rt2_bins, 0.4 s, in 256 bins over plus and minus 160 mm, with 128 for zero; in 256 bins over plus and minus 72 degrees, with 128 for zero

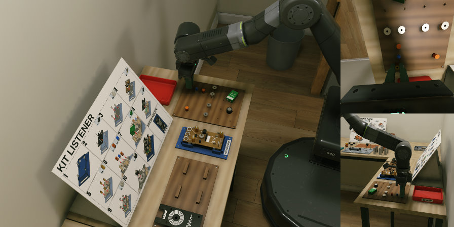R 138 -617 24, 1 0 -100, 99 11 1, 11. Camera 978 -239 995, -55 -31 -78, -41 91 -8

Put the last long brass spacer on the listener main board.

0 130 130 150 128 128 128 254
